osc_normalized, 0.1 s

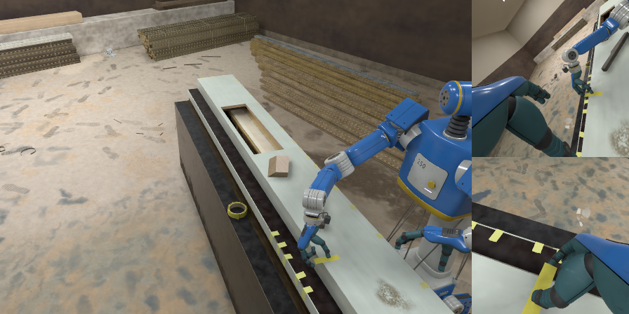R 636 108 762, -44 48 -76, 83 -10 -54, 31, tips 15 15 125, 15 79 125, 6 44 74. L 519 379 1021, 17 -20 -97, -62 74 -26, 96, tips 15 12 123, 21 -106 124, 4 -106 125. Base. Camera 1220 878 1786, -28 -80 -54, -94 33 0

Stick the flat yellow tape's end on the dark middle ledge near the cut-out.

[0.002, -0.002, 0.013, -0.002, 0.002, -0.014, 0.44, 0.000, 0.032, 0.000, 0.000, -0.030, 0.000, 0.000, 0.000, 0.000, 0.000, 0.000, 0.000, 0.000, 0.000, 0.000, -1.00, 0.000, 0.000, 0.000, 0.000, 0.000, 0.000, 0.000, 0.000, 0.000, 0.000, 0.000, 0.000]
